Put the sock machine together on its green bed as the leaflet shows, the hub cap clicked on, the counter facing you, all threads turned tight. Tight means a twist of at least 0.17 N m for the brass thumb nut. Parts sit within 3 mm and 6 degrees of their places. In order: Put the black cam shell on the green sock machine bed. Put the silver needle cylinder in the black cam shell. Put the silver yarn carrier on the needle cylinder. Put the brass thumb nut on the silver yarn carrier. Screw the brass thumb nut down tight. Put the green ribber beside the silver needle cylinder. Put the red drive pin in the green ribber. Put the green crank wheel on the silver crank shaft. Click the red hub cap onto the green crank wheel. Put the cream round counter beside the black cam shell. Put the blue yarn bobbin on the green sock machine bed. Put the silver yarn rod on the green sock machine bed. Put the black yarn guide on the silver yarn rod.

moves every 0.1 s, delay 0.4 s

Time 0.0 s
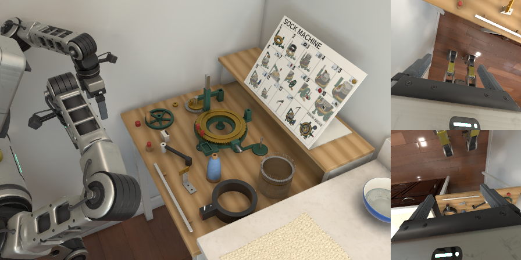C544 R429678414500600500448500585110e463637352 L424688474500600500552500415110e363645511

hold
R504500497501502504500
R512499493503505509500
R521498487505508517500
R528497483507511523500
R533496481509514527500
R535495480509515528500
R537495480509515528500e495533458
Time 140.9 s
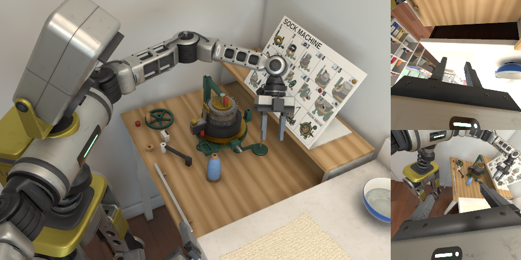C544 R483649332487548587578451539110e423647279 L559696443494577436599510502042e496654506

hold
hold
Le501507500
Re500500500 Le500513500
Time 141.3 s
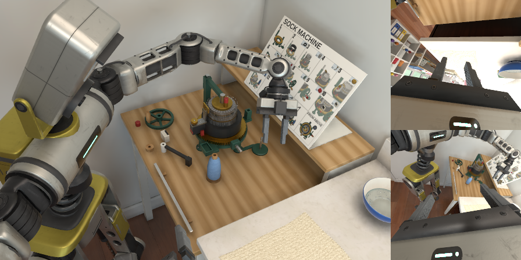C544 R482649332488548587578451538110e421647279 L560696442493577436600510501042e497654505

Re500499500 Le500516500
Le500515499
Le500517498
Le501516497
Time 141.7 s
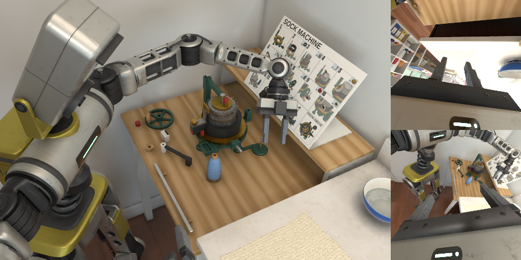C544 R482649332488548587578451538110e421647279 L560696442493577436600510501042e497655505

Le501516496
Le500516496
Le502516494
Le502517493
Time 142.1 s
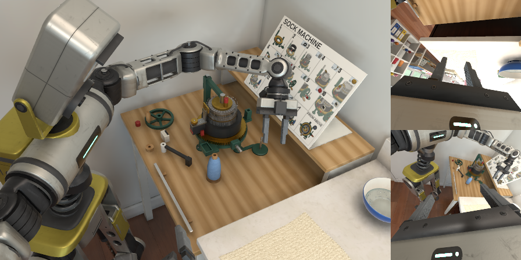C544 R482649332488548587578451538110e421647279 L560696442493577436600510501042e497662504

Le502517492
Le502517491
Le502516490
Le502516489
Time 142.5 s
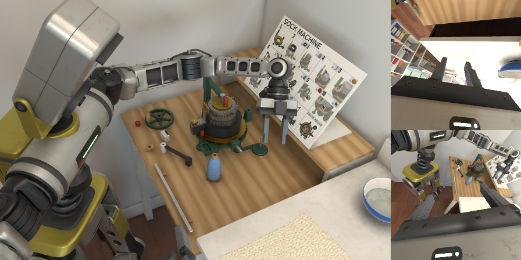C544 R482649332488548587578451538110e421647279 L560696442493577436600510501042e498669503

Le502515488
hold
hold
hold
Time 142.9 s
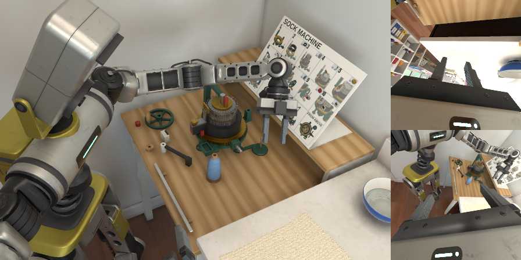C544 R482649332488548587578451538110e421647279 L560696442493577436600510501042e498676499

L489502498497500497500
L477505497493500494500
L465508496489500492500
L459509495487500490500e452517540
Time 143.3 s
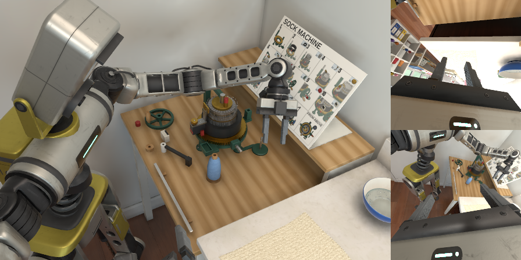C544 R482649332488548587578451538110e421647279 L560696442493577436600510501042e499680496

L459508497488500490500
L463506501490500491500
L467507503492500491500
L468507505493501491500e458501519
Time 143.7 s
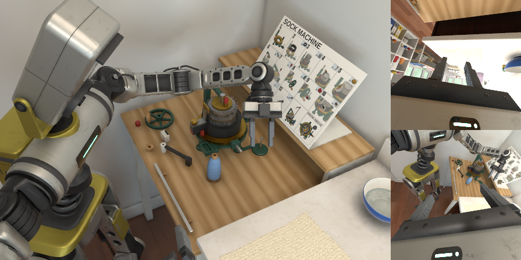C544 R482649332488548587578451538110e421647279 L548699440501569428600500501042e489686505

L469508509495501491500e457515508
L470509512496501492500e456530497
L469511517497501492500e453536489
L464515526499502491500e446530487
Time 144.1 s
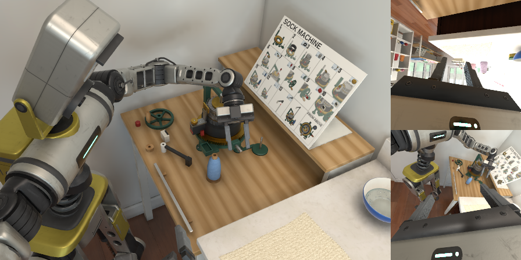C544 R482649332488548587578451538110e421647279 L533702441510557419599485502042e469688520

L460519534500503492500
L461522538502505494500
L463524540503506496500
L464526542504508498500
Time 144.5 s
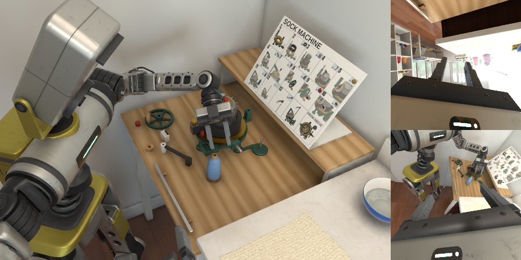C544 R482649331488548587578451538110e421647279 L519706448517551415596472502042e449698521

L465527544505509499500e473490500
L467527545505510501500e481486505
L467528545505511503500
L468529545506512504500
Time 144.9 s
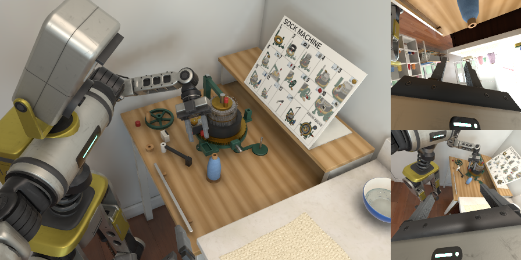C544 R482649331488548587578451538110e421647279 L503715466516552416593463495042e426704516

L468529546506513504500
L469530547506514505500
L470529547506515506500
L470528548506517507500e516476519
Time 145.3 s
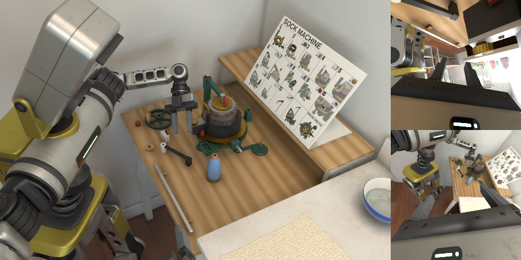C544 R482649331488548587578451538110e421647279 L489727486503558419591465478042e416699517

L471528550507519507500e523473521
L473526553508520508500e530479517
L477522554508521508500
L484515554509523508500
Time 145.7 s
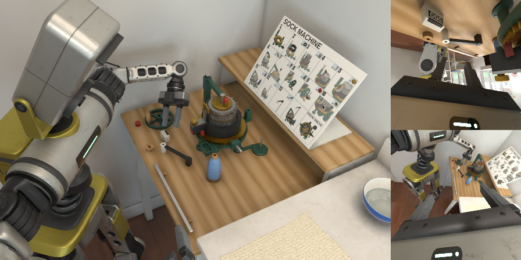C544 R482649332488548587578451538110e421647279 L476739506483565426586473457042e418693522

L491508550510522507500e540480510
L496503539509517505500e534479508
L498501527506512503500e524485504
L499500514
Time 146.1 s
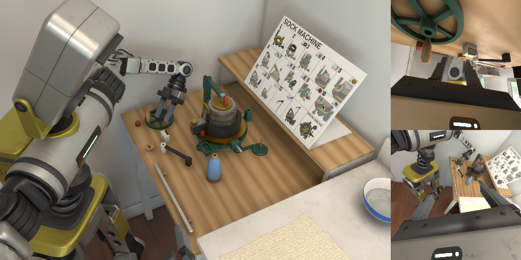C544 R482649332488548587578451538110e421647279 L466749529456569443571487430042e430684529

hold
hold
hold
hold
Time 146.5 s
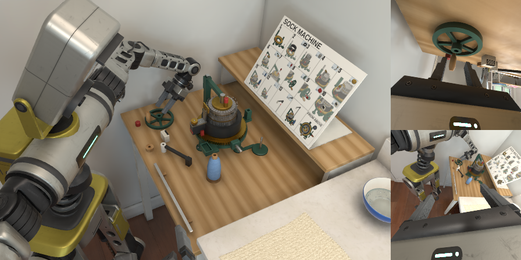C544 R482649332488548587578451538110e421647279 L465750544440571462553499415042e444676532

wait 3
L499500500
hold
hold
L498508498
L496515496
L495517496
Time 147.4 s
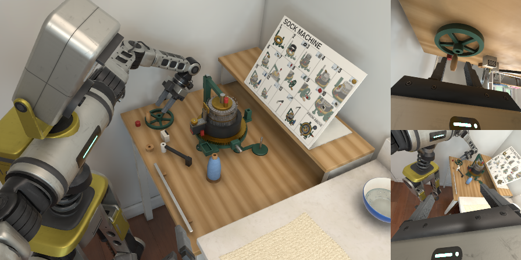C544 R482649332488548587578451538110e421647279 L465750545440571462553500415042e445676532

L495515497
L495514497
L496512497
L497508498
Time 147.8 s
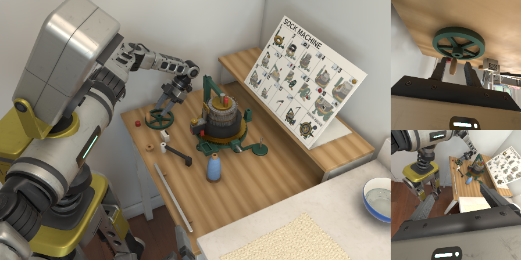C544 R482649332488548587578451538110e421647279 L464754543440571462553500415042e444678531

hold
hold
L500499500501500500460
L500500500501500500460
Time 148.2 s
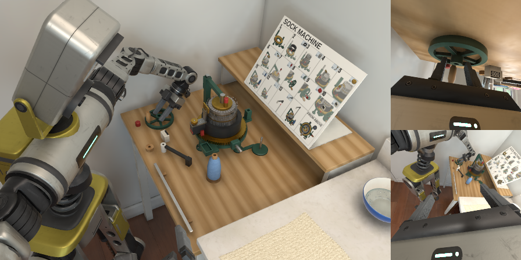C544 R482649332488548587578451538110e421647279 L462760542440571462553499415042e444682530

L500500500500500500466
hold
hold
hold
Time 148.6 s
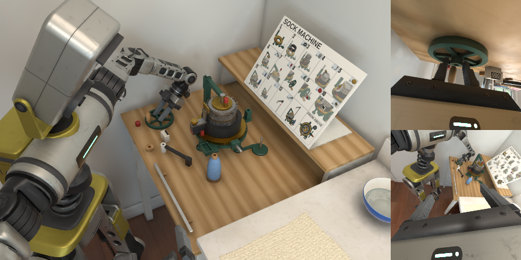C544 R482649332488548587578451538110e421647279 L462760542440571463553500415027e444682530

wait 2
L500490499
L500481495499499500500
L501478480497498498500
L501480464496497496500
L500480453495496495500
L501479447494495495500e462511492
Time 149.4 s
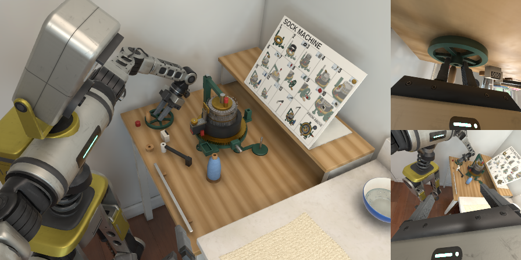C544 R482649332488548587578451538110e421647279 L462759542441571463553500415028e443680530

L502480445494494495500e466516489
L504482445494495495500
L505484444495496496500
L507486444496496497500
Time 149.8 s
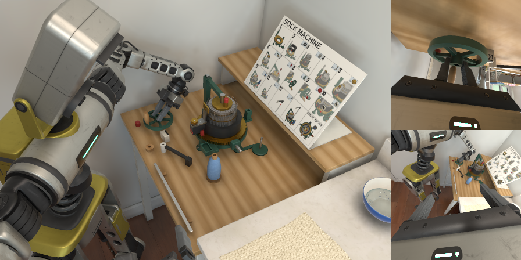C544 R482649332488548587578451538110e421647279 L462750528446573457556493418028e431676532

L510489444
L512490443499498499500
L513492444501498500500e517505503
L515493445502498501500e527503506
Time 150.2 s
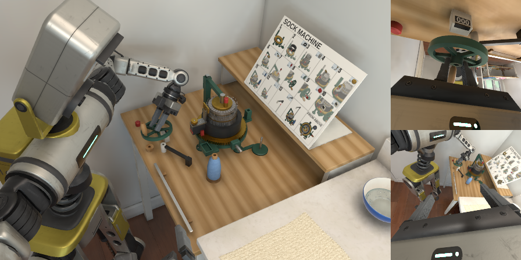C544 R482649332488548587578451538110e421647279 L462742504455573449561483423028e418681527

L518495446503498501500e540502507
L520496448505498501500
L518498457506498501500
L516498467505498501500
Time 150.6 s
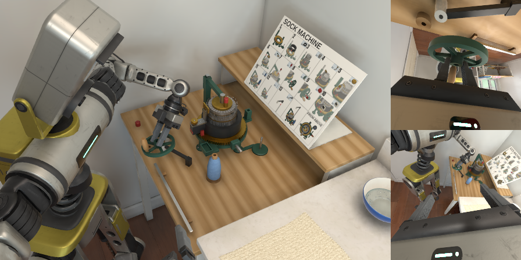C544 R482649332488548587578451538110e421647279 L466739480458574447563482425028e421684527

L515499472505498501500e537509493
L517500472506498502500e529531482
L520500469507497502500e526548469
L522500467509497502500e529548462
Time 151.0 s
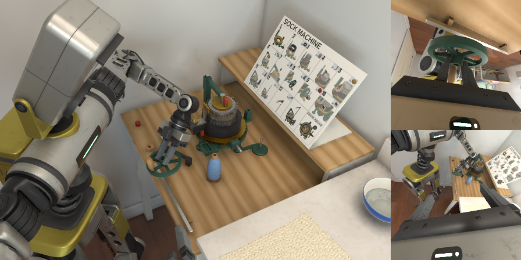C544 R482649332488548587578451538110e421647279 L473737458458577452565489425028e441683530

L523500466510496501500e538534461
L525500465512496501500e544521462
L523500471511496501500e541508468
L518499479507497501500e531499479
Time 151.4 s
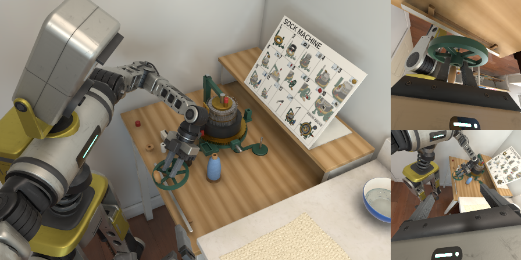C544 R482649332488548587578451538110e421647279 L480737445457580459568498427028e455695522

L510499489504498501500e518496490
L503499496501499500500
hold
L500498500
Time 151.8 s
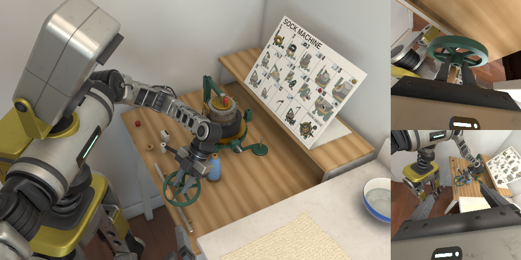C544 R482649331488548587578451538110e421647279 L490738431458586471572512431028e472706505

hold
Le505493504
Le510483510
Le513476512
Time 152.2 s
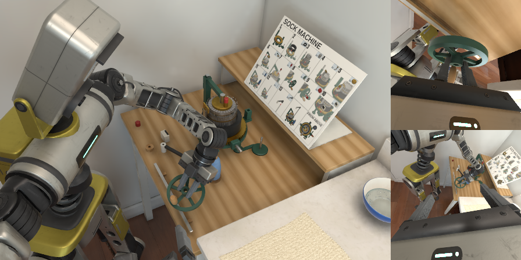C544 R482649332488548587578451538110e421647279 L492738428458587473573515433028e476705502

Le513475511
Le512476509
Le511476507
Le511476505
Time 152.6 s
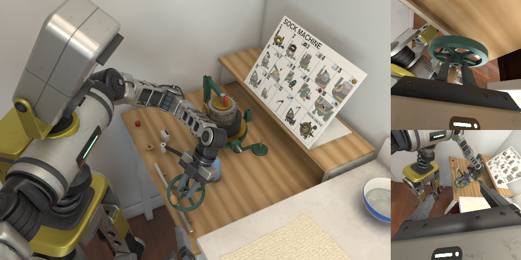C544 R482649331488548587578451538110e421647279 L492738428458587473573514433028e478701504

L501499501e511477504
Le510479503
Le510478502
Le509479501
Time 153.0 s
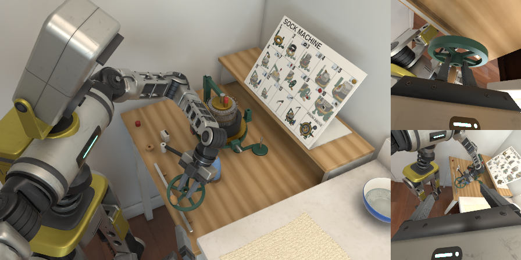C544 R482649332488548587578451538110e421647279 L492738428458587473573514433028e484691508

Le509480499
Le508482499
hold
hold
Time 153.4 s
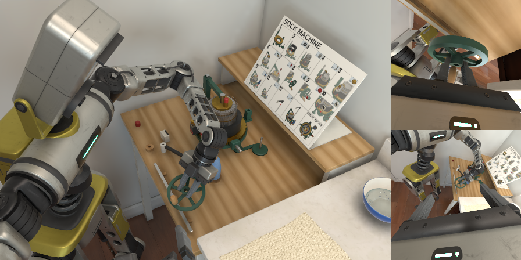C544 R482649332488548587578451538110e421647279 L492738428458587473573515433028e488681509

hold
L511499494506497500500
L523500488512493500500
L535500483518490499500e529498462
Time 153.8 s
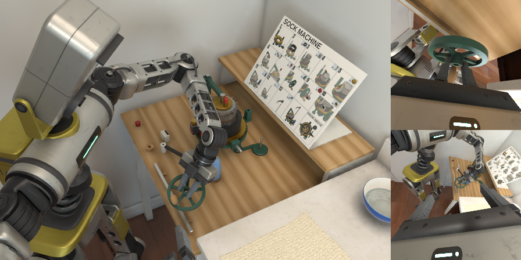C544 R482649331488548587578451538110e421647279 L492738428458587473573514433028e491674509

L543499483523487499500e532494452
L548497490525484497500e528491452
L548497500526482496500e521489458
L546497513527481495500e515488465
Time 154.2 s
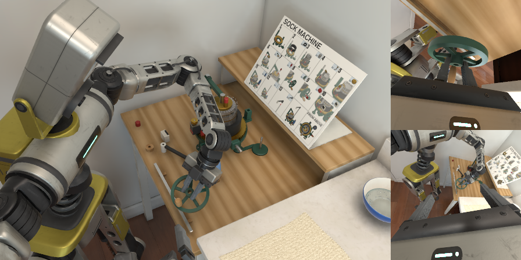C544 R482649332488548587578451538110e421647279 L497738425459589479576520438028e496675503

L543496523527481494500
L540496534526481493500
L538497543526482492500
L534498550526484492500
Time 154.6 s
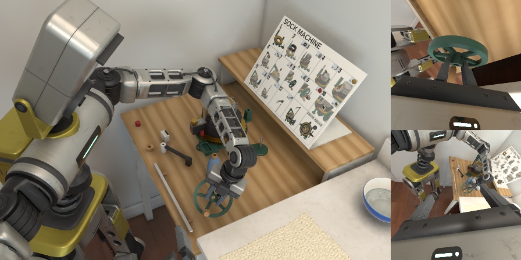C544 R482649331488548587578451538110e421647279 L517738421465593504588535468028e507672483

L529498554524486493500
L525499558523487493500e502499495
L522500559522488494500e501501495
L518500553519491495500e500505496
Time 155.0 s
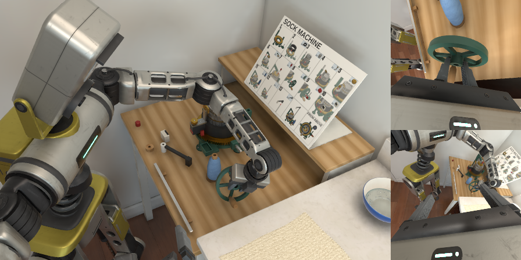C544 R482649332488548587578451538110e421647279 L535737434469590531595529509028e510668473

L513500544516493496500e499506496
L505500532510496497500e499502503
L498500522504499499500
L496499512
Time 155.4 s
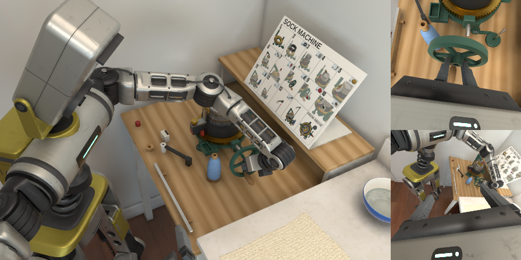C544 R482649332488548587578451538110e421647279 L547737458470578554593511536028e511668470

hold
hold
L500499500
hold
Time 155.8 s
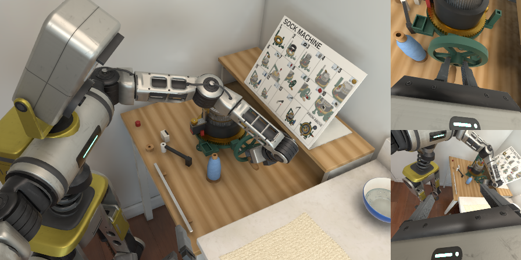C544 R482649332488548587578451538110e421646279 L550737472469571563590501543028e510669471

L500499500501500500500
hold
hold
hold
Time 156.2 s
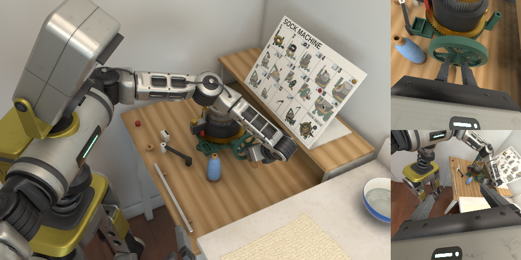C544 R482649332488548587578451538110e421647279 L550737473469571563590501543028e510669472

L494508498
L489518497
L489520497
L491516497
L494508499
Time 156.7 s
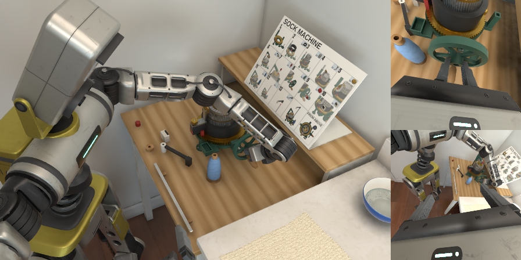C544 R482649332488548587578451538110e421647279 L550737473469571564590501543028e510669472

L496502502
L498499504
L498498504
hold
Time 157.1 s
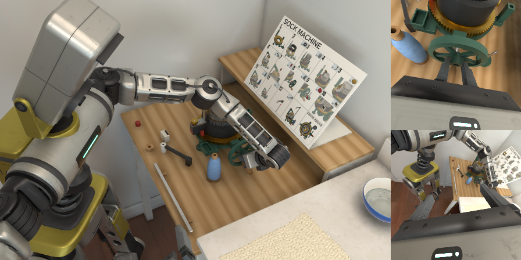C544 R482649332488548587578451538110e421647279 L545745472469571564590501543028e509673473

hold
hold
L497499505
L494499511
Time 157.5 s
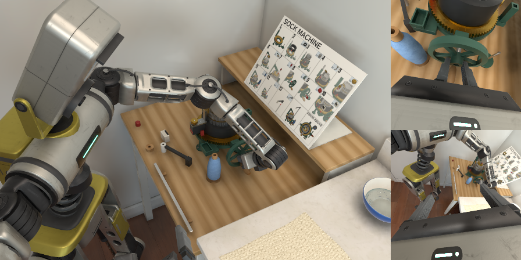C544 R482649331488548587578451538110e421647279 L544746473469570564590501543028e509673475

L493499514
L493499513
L494499510
L496499507
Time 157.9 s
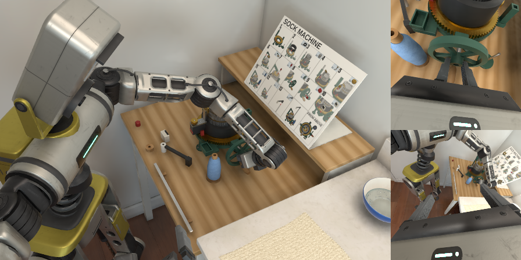C544 R482649331488548587578451538110e421647279 L544746474469571564590501543028e509673476

hold
L499499501
hold
hold
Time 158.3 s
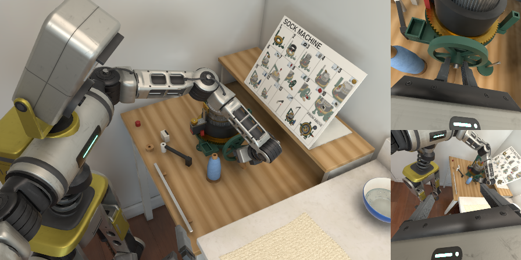C544 R482649332488548587578451538110e421647279 L541746480469571564590500543028e507672482

L499500501500500500511
hold
hold
hold
hold
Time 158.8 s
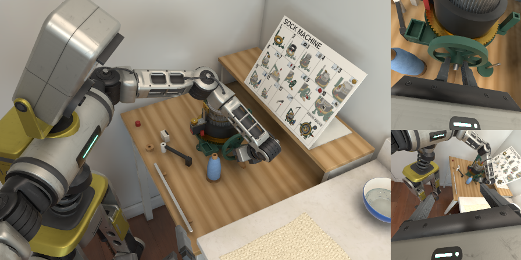C544 R482649331488548587578451538110e421647279 L541746480469571564590501543028e507671483

hold
L504496492
L509493483
L511491478499501500500e507496481
L512491476498504499500
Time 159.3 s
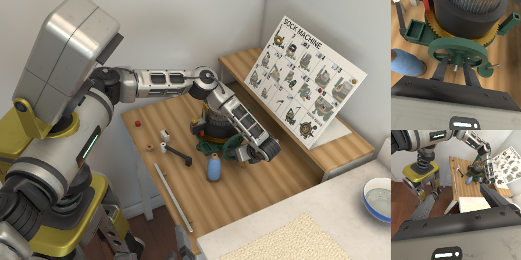C544 R482649332488548587578451538110e421647279 L541746481469571564590500543039e507671483

L514492473493511498500
L514495470489518497497
L512495467487522497500
L508494464485525497500
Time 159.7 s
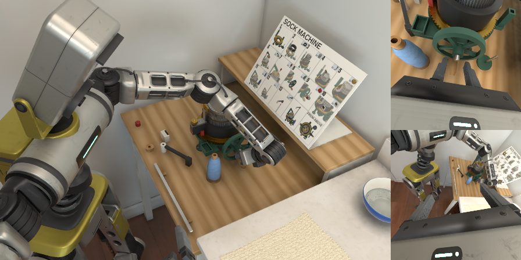C544 R482649331488548587578451538110e421647279 L544743473470571563591501542039e509671478

L501491461485526497500e498485513
L493489460485526498500e497485514
L486489461485526499500e496489515
L481489464484526500500e494490519
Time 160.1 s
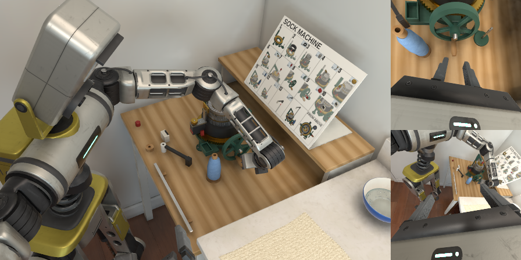C544 R482649332488548587578451538110e421647279 L549740459490582556599502514036e510667477

L474490469483526501500
L469490474483524502500
L465493483482520503500
L463496492483517503500
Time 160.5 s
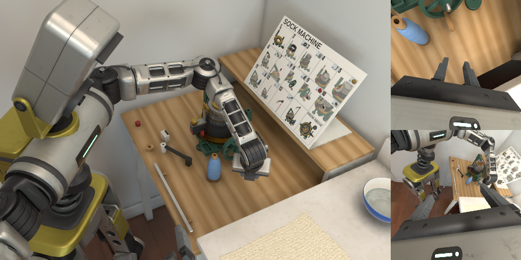C544 R482649332488548587578451538110e421646279 L545735442511593535596498474036e509661483

L469498497486512503500
L479499499491508503500
L490500500495504502500
hold
